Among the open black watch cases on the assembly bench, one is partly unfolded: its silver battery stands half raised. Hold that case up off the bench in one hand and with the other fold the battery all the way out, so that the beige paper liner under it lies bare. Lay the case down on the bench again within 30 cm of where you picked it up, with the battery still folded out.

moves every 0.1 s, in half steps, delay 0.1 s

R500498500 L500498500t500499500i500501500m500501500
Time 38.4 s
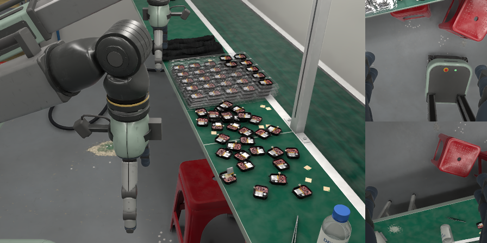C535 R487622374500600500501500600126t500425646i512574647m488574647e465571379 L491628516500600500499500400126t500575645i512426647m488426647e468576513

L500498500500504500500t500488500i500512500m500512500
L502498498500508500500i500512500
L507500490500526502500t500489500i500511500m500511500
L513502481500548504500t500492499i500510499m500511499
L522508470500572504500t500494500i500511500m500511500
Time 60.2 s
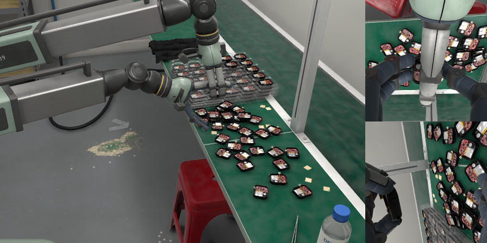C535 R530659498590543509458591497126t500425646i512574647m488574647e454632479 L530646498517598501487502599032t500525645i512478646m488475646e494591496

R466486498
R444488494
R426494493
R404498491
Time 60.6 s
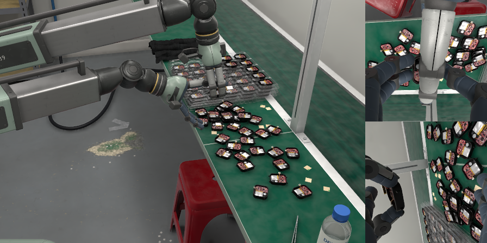C535 R524658498590542509458591497126t500425646i512574647m488574647e447630478 L530646498517598501487502599032t500525645i512478646m488475646e494591496

R390502490
R381502487
R381504487
R391504488
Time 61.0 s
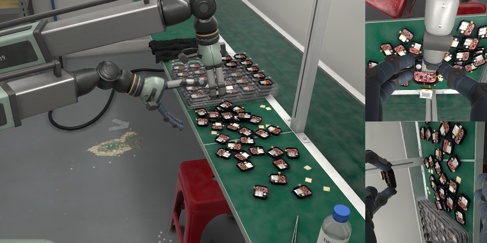C535 R507658496590542509458591497126t500425646i512574647m488574647e430631475 L529646498517598501487502599032t500525645i512478646m488475646e495591496

R409504489
R434502493
R456500495
R476500498
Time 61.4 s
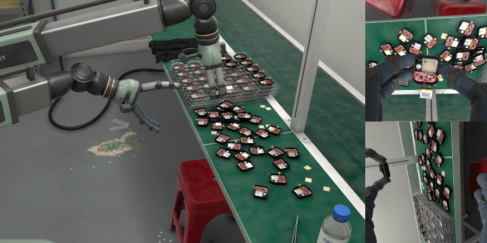C535 R493659495590542509458591497126t500425646i512574647m488574647e419631472 L529646498517598501487502599032t500525645i512478646m488475646e495591496

hold
hold
hold
hold
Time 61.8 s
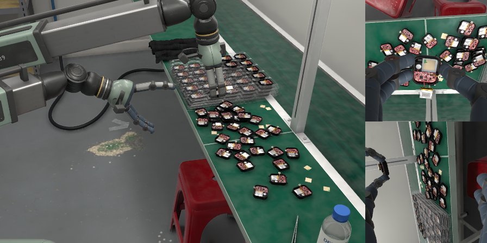C535 R491659495590542509458591497126t500425646i512574647m488574647e418631472 L529646498517598501487502599032t500525645i512478646m488475646e494591496

R500498494 L498498500500506500500
R505496484 L498498502500514500500
R515494461 L496498506502534502500
R525492436 L493498510502556504500
R537490404 L491502515506580504500
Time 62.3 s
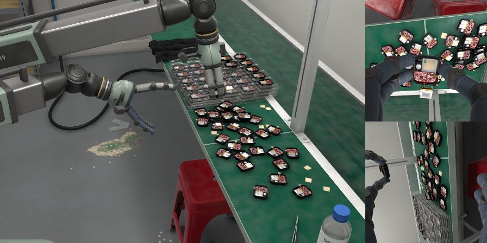C535 R492659493590543509457590497126t500425646i512574647m488574647e418631470 L529646498517599500494501600032t500525645i512478646m488475646e494591497

R547488381 L487508519508596505500
R549488375 L484524521510606507500t500489497i500511496m500507498
R545488381 L484544523512610507500t500488497i500512496m500508498
R535490408 L486572523513612509500t500487497i500513496m500509498
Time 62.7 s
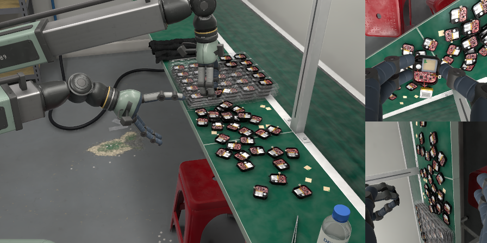C535 R499657474590543509457590497126t500425646i512574647m488574647e424630453 L527648501512599496547498588032t500525645i512478646m488475646e495594502

R525492436 L486598521515608511500i500512496
R513496465 L491618517513596511500
L493630514511580511500
L495626508507554509500
